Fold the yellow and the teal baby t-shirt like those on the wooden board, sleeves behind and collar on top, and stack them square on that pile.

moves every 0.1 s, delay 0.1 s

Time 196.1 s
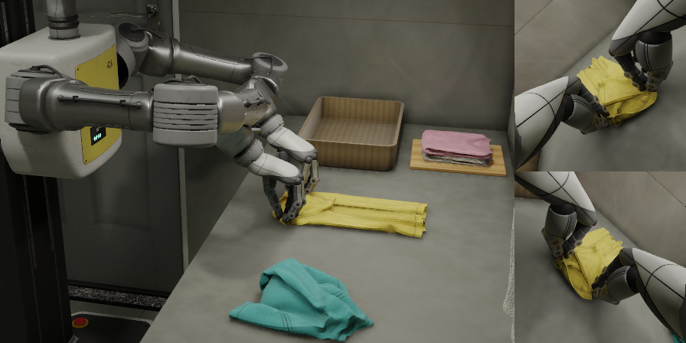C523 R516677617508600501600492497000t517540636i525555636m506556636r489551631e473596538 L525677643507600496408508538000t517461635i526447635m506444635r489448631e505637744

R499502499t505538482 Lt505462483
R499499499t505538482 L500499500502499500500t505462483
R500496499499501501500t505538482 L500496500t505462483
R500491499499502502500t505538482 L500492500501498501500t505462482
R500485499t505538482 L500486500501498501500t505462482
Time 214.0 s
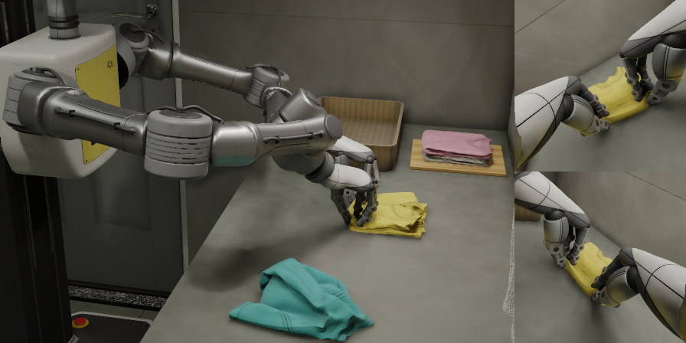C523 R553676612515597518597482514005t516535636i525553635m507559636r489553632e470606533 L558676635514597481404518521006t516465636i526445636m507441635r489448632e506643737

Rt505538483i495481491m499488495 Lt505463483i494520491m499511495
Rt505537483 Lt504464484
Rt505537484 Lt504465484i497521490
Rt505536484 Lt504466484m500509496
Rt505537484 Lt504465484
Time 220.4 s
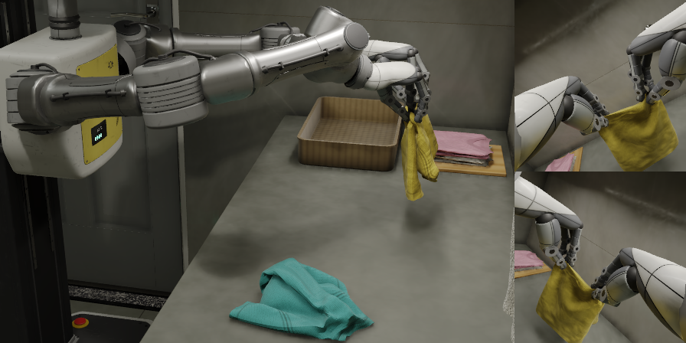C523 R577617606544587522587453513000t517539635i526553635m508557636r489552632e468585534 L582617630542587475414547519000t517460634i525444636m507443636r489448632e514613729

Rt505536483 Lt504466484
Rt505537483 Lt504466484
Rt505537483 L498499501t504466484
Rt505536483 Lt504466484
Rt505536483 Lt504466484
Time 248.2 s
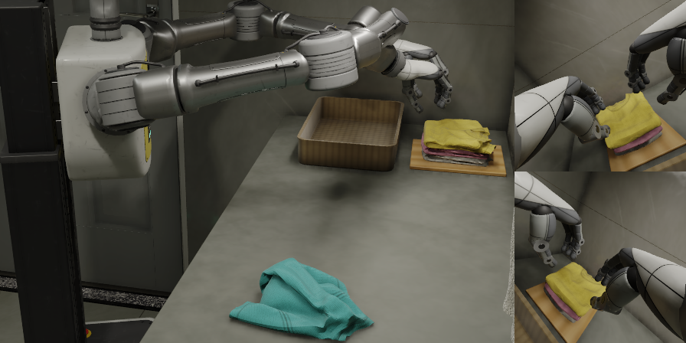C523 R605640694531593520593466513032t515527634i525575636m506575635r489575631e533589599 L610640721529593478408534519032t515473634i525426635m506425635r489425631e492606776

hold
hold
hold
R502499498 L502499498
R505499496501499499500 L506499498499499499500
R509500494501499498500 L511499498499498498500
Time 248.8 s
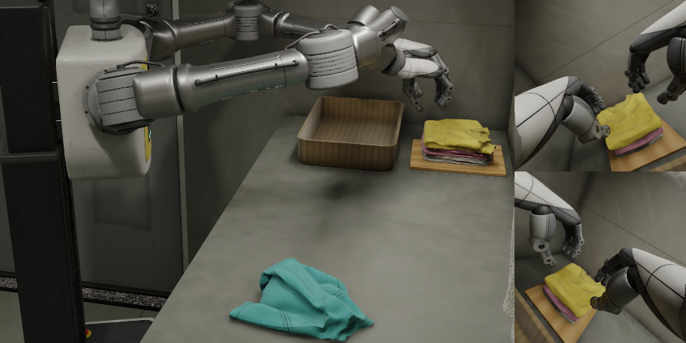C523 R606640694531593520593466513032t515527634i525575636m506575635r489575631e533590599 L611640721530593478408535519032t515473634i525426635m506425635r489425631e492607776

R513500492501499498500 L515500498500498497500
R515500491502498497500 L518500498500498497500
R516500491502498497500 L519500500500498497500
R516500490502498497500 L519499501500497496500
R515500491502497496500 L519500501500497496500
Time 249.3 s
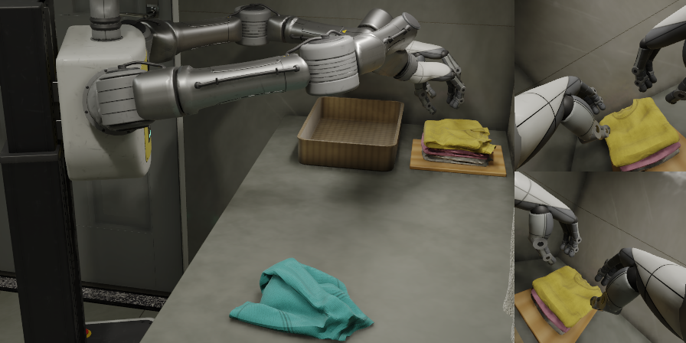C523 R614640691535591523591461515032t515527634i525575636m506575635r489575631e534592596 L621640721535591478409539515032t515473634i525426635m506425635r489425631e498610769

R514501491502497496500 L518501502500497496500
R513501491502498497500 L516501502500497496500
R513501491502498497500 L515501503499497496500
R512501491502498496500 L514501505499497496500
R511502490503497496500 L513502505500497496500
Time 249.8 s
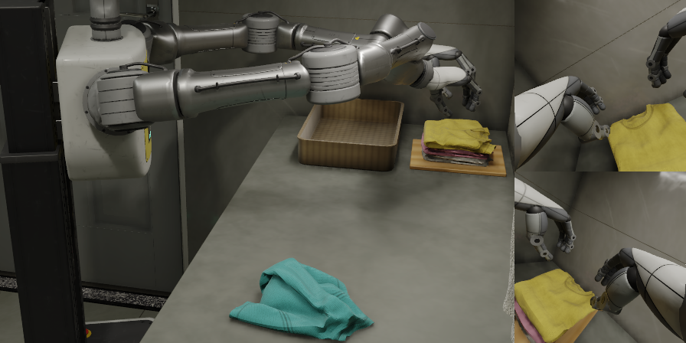C523 R622641686539588528588455518032t515527634i525575636m506575635r489575631e534596593 L631641723542588479411545510032t515473634i525426635m506425635r489425631e502614762

R511504490503497496500 L513504507500497496500
R511507490503497496500 L513507509499498495500
R511510490503497497500 L513510511499498495500
R510512489503496497500 L512512512500498495500
R509514489504496496500 L510513511500497495500
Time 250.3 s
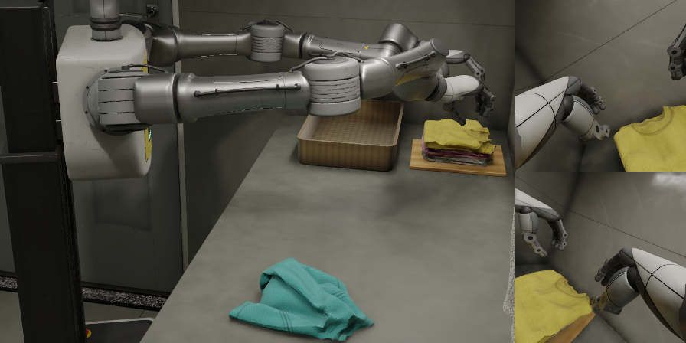C523 R628644682542584534584449520032t515527634i525575636m506575635r489575631e535600589 L638644728549585480414551506032t515473634i525426635m506425635r489425631e505618758

R506516491504496496500 L507515509499497495500
R503516495503497496500 L505517506499498496500
R501516497502498497500 L502516504500499497500
R499517499 L498517500500499498500
R498516499 L497516499
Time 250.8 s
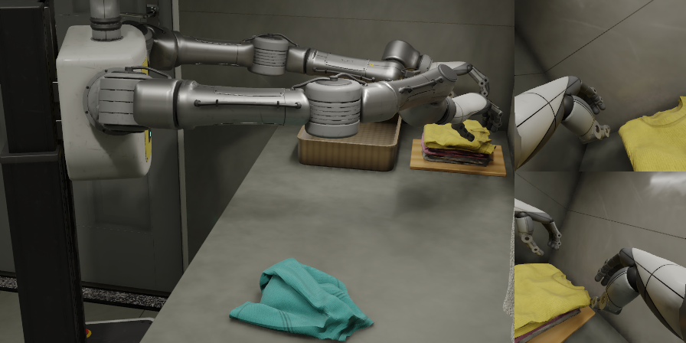C523 R632653679545579541579443523032t515527634i525575636m506575635r489575631e535609586 L643653732555581481418557503032t515473634i525426635m506425635r489425631e507626753

R498514500 L497515499
R498512499 L498511499
R498508500 L497508499
R498504500 L497503498
hold
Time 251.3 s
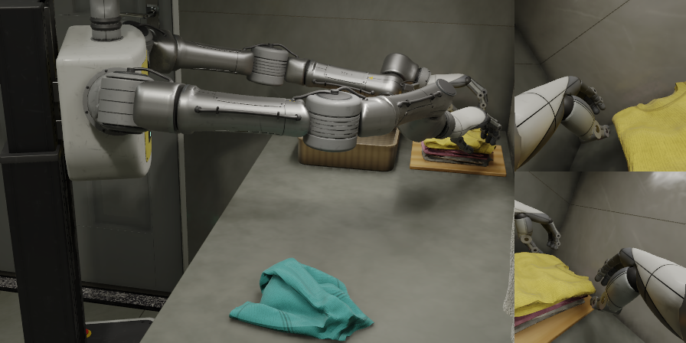C523 R632660679545579541579443523032t515527634i525575636m506575635r489575631e535615586 L643660733556581481418558502032t515473634i525426635m506425635r489425631e506632751

hold
hold
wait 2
R498499500 L496499499
R498499501
hold
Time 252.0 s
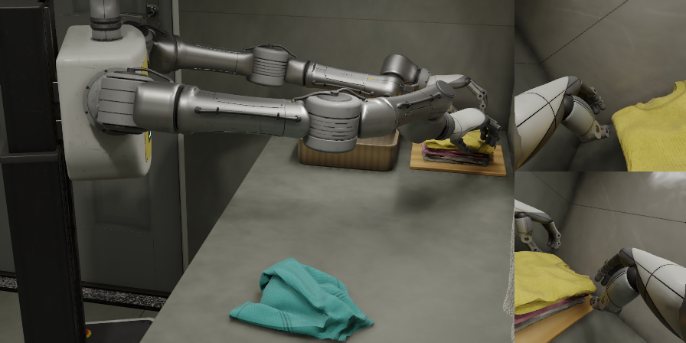C523 R632661679545579541579443523032t515527634i525575636m506575635r489575631e535615586 L643660733556581481418558502032t515473634i525426635m506425635r489425631e506632751

hold
R498499499 L497499498
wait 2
R498499501 L497499498
R499499502 L497499496
R499499504 L496499495
R499499504 L496499494
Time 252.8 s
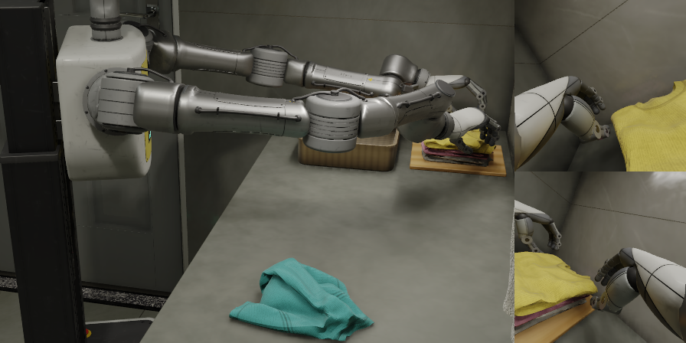C523 R632661680545579541579443523032t515527634i525575636m506575635r489575631e535615587 L643660732556581481418558502032t515473634i525426635m506425635r489425631e506633751

R499499505 L496499494
R500499506 L497499493
R500499506 L497499494
R500499506 L496499494
R500499505 L496499493
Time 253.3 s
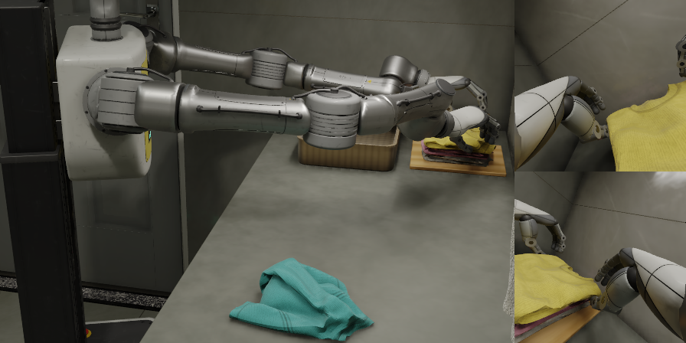C523 R633661683545579541579443523032t515527634i525575636m506575635r489575631e535615591 L642660729556581481418558502032t515473634i525426635m506425635r489425631e506634750

R499499506 L497499493
R499499506 L497499493
R499499505 L497499494
R499499505 L496499494
R499499506 L496499493
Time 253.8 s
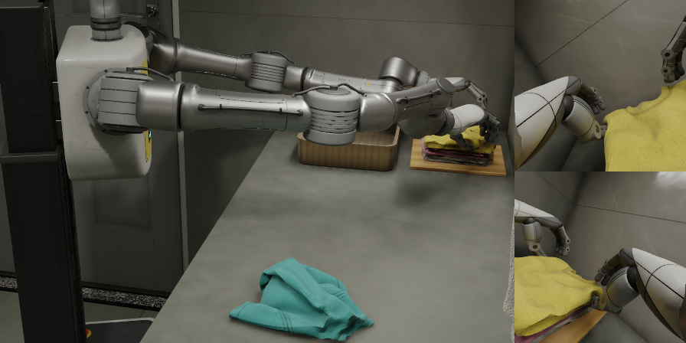C523 R634661686545579541579443523032t515527634i525575636m506575635r489575631e535615595 L642660726556581481418558502032t515473634i525426635m506425635r489425631e505636750

R499499506 L497499493
R499499505 L498499494
R500499504 L497499494
R499499504 L497499495
R498499503 L497499496
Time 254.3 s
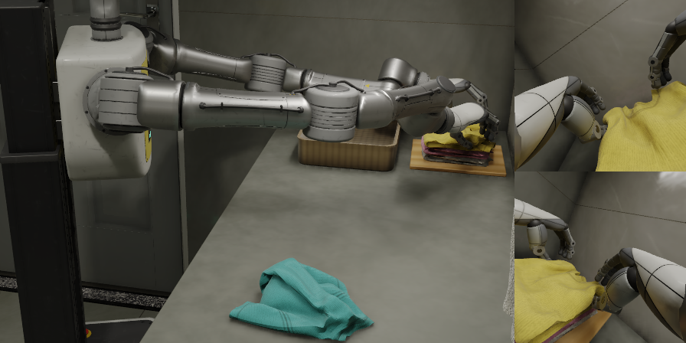C523 R634661689545579541579443523032t515527634i525575636m506575635r489575631e535615599 L641660723556581481418558502032t515473634i525426635m506425635r489425631e505638749

R498499501
hold
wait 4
L499498499
hold
L499499499
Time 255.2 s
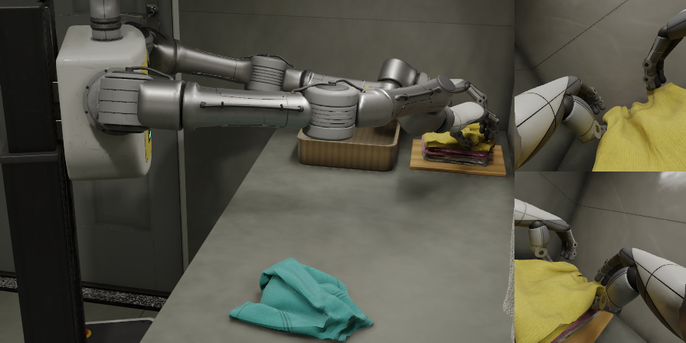C523 R635661690545579541579443523032t515527634i525575636m506575635r489575631e535615600 L641660723556581481418558502032t515473634i525426635m506425635r489425631e505638749

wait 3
R497499499
hold
hold
R498499496 L499499502
R497499492 L500499505
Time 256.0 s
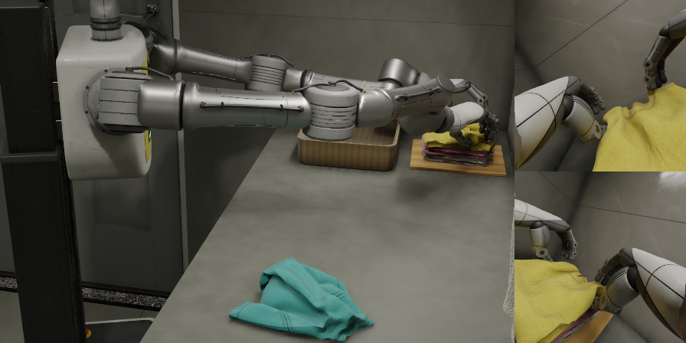C523 R634661690545579541579443523032t515527634i525575636m506575635r489575631e535615600 L641660723556581481418558502032t515473634i525426635m506425635r489425631e505638749

R496499489 L501498508
R496499487 L501498510
R496499486 L501497510
R495498488 L500497509
R495495490 L499493507
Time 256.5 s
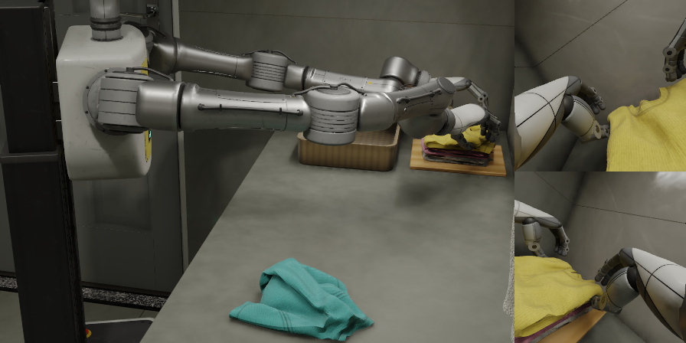C523 R634660684546579541579443523032t515527634i525575636m506575635r489575631e535615592 L643660728556580481418558502032t515473634i525426635m506425635r489425631e506634750

R495491494 L497490505
R494485496 L496485503e501486504
R493482497 L495482502e501484506
R493482498 L494481502e500488506
R493483499 L493484500500500501500e499491505
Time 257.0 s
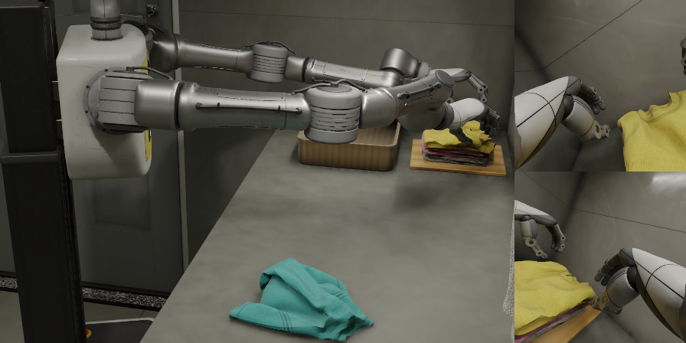C523 R631654681546579541579443522032t515527634i525575636m506575635r489575631e535610587 L642653731556580481418558502032t515473634i525426635m506425635r489425631e505629754

R492485501499501501500 L493485500500501502500e499487505
R492487501498503503500 L492486499500502503500
R492488502497503503500 L491487498501502503500
R491488503497503503500 L490488497501501503500
R490489503497503503500 L490488495501501503500
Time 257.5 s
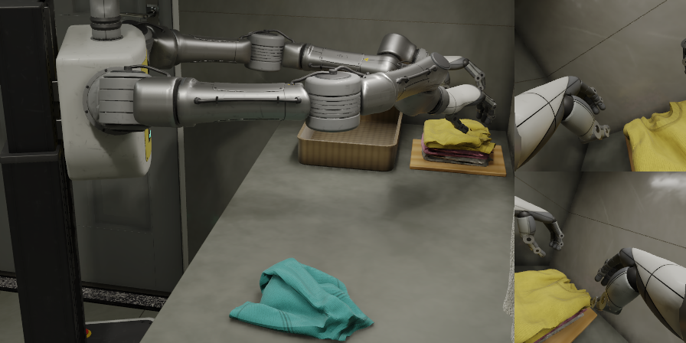C523 R628647682544582537582446521032t515527634i525575636m506575635r489575631e535603587 L639647731552583481416554504032t515473634i525426635m506425635r489425631e504622759

R490488503498503502500 L489489494500502504500
R489489503498503502500 L487489494500502504500
R489489504497503503500 L487489493501502503500
R488490505497503503500 L486490492501501503500
R488491505497503503500 L485491491500501503500
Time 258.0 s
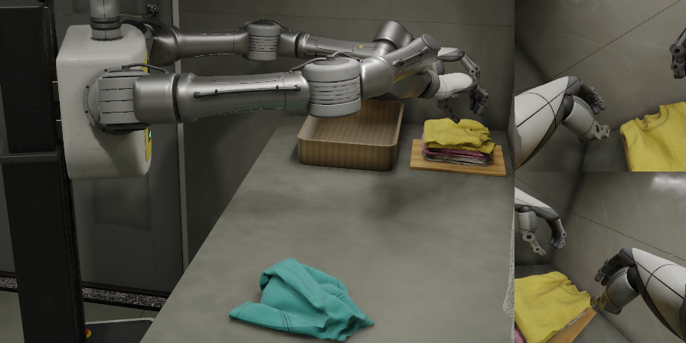C523 R623642684542585531585451519032t515527634i525575636m506575635r489575631e535597590 L633641728547586480413549507032t515473634i525426635m506425635r489425631e501617764

R487491505497503503500 L484491490500502504500
R487492506497503503500 L484492490501502504500
R487493506498502502500 L485493489501502503500
R489495505498502502500 L486494491500501502500
R492496504498502502500 L489496492500501502500
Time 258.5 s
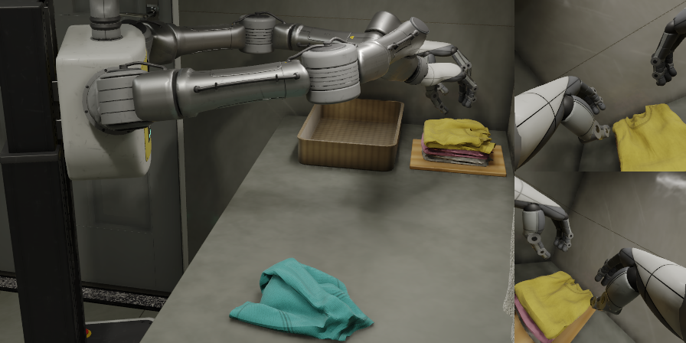C523 R617638687539588525588456517032t515527634i525575636m506575635r489575631e534593592 L626638724542589480411544510032t515473634i525426635m506425635r489425631e499614767

R494497504 L492498494
R496498501 L495498496
R498499499
hold
hold
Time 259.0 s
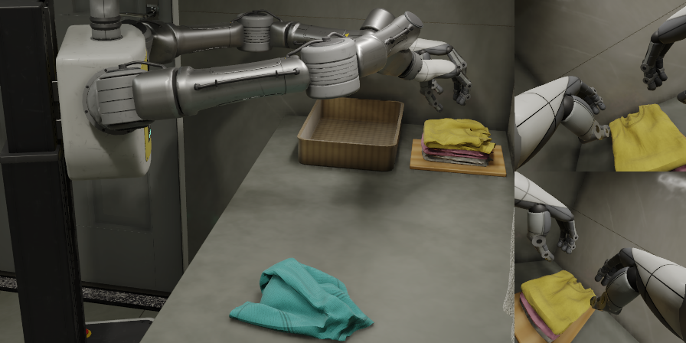C523 R615638688538590523589458516032t515527634i525575636m506575635r489575631e534592594 L623637721540589480410543510032t515473634i525426635m506425635r489425631e498613769

hold
hold
hold
R500498499
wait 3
B499498498
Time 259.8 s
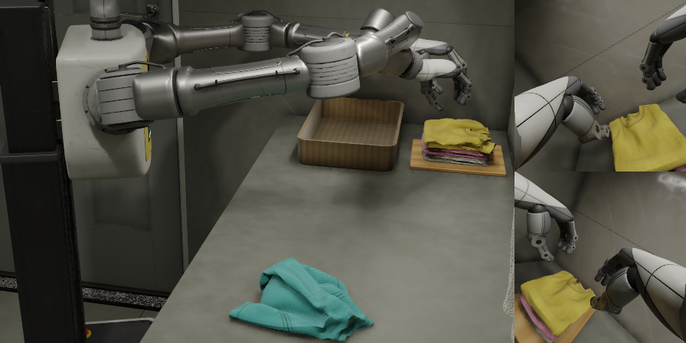C523 R615637689538590523589458516032t515527634i525575636m506575635r489575631e534592594 L623637721540589480410543510032t515473634i525426635m506425635r489425631e498613769

B494491492
B488480483
B482469475
L498496494501500500500 B477461468
L498498497 B472454461
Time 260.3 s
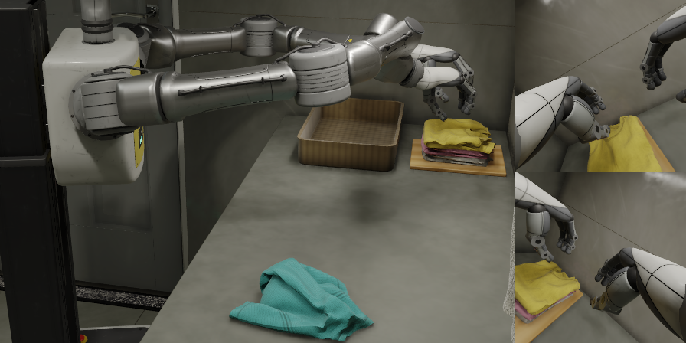C523 R613637666540590520590458511032t515527634i525575636m506575635r489575631e528592580 L622637698539589477411543516032t515473634i525426635m506425635r489425631e500613756

B468449456
R498499500 B466446454
B465445453
B466446453
B468449455
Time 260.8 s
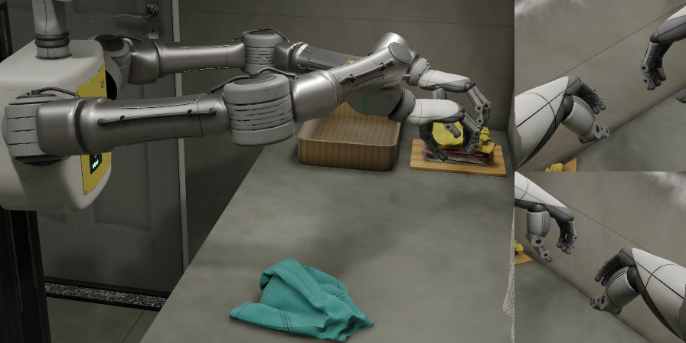C523 R598637601542590514591458496032t515527634i525575636m506575635r489575631e501592533 L613637632534589471415542530032t515473634i525426635m506425635r489425631e502613711

B471454460
B476461466
B481469473
B487478481
B493489490
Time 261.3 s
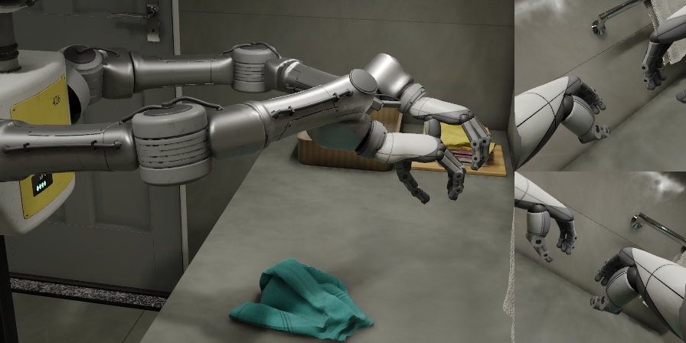C523 R579637554544589509589458484032t515527634i525575636m506575635r489575631e473592496 L598637582530590468419542541032t515473634i525426635m506425635r489425631e498613673

hold
hold
hold
hold
hold
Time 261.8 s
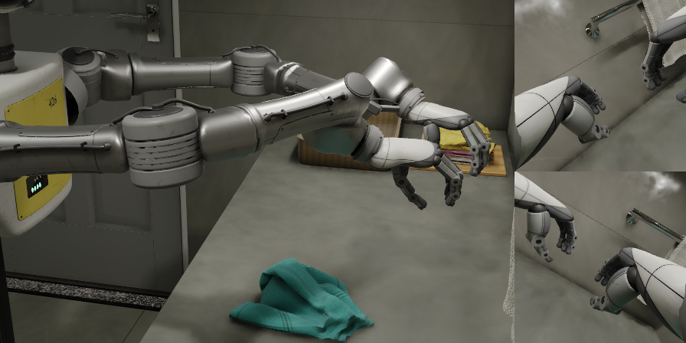C523 R578638552544590508589458483032t515527634i525575636m506575635r489575631e469592492 L597637580530589467420542542032t515473634i525426635m506425635r489425631e497613668

hold
hold
R498499500
R494499498 L496499498
R489499495500500501500 L492499496501501501500
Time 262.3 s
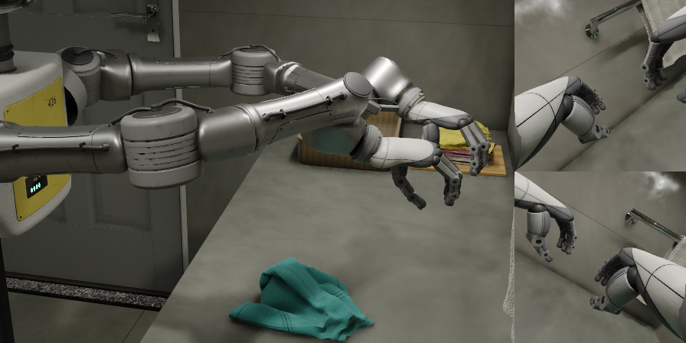C523 R578637551544590508589458483032t515527634i525575636m506575635r489575631e469592492 L597637579530589467420542542032t515473634i525426635m506425635r489425631e497613668

R483500492500500503500 L488500494503502501500
R479501490499500504500 L486500492504502502500
R475501488499501504500 L483501490504503502500
R471501487499501505500 L481501489504503503500
R470502487499500506500 L480501489504503503500
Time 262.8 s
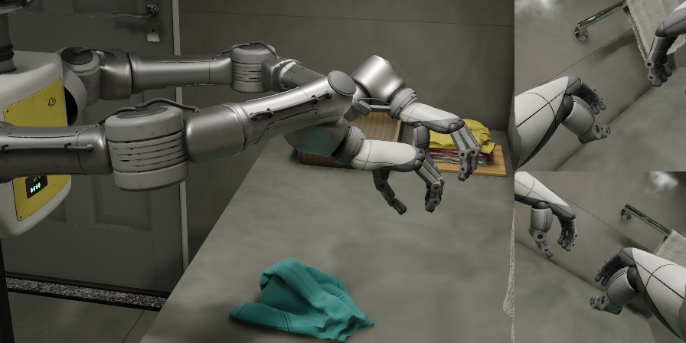C523 R566638546538592506591463483032t515527634i525575636m506575635r489575631e464589483 L589638575525592471420537548032t515473634i525426635m506425635r489425631e497611669

R470502487500500506500 L480501488504504503500
R470502487500501506500 L481502489504504503500
R470502486499501506500 L480502489504503503500
R470502487499501506500 L480501489505503503500
R469502487499500505500 L480501489505504503500
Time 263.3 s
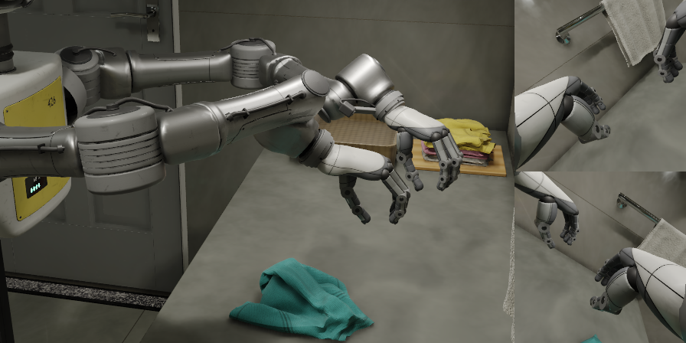C523 R550640539529596505594472482032t515527634i525575636m506575635r489575631e457586473 L579640570519596477422528555032t515473634i525426635m506425635r489425631e498608668

R469502486499500505500 L481502489504504503500
R470502487499501506500 L481502489504503503500
R470502487499501506500 L480501489504503503500e502492492
R470502487499500506500 L480501489504503503500
R470502486499500506500 L481502490504503503500
